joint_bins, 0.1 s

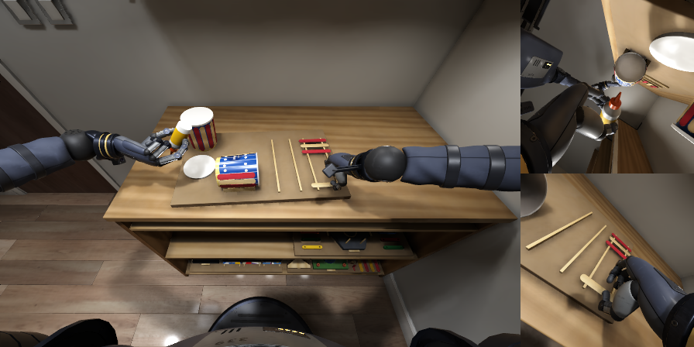R joints 107 58 -125 125 44 -52 78, 499 -211 47, 3 0 -100, 99 16 3, 7, tips 17 31 106, 18 63 108, 6 43 74, -10 40 66, -21 39 60. L joints 89 74 -106 97 0 60 -39, 521 226 192, 64 -75 15, 67 64 38, 29, tips 15 -23 125, 24 -67 125, 6 -69 126, -10 -43 55, -22 -42 50. Torso joints 634. Base. Head 1 50. Camera 126 2 521, 64 1 -77, 2 -100 0

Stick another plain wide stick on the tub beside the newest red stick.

127 128 128 128 127 128 129 20 128 128 128 128 128 128 128 128 128 128 128 128 128 128 128 128 128 128 128 128 128 128 39 128 128 128 128 128 128 128 128 128 128 128 128 128 128 128 128 128 128 128 128 128
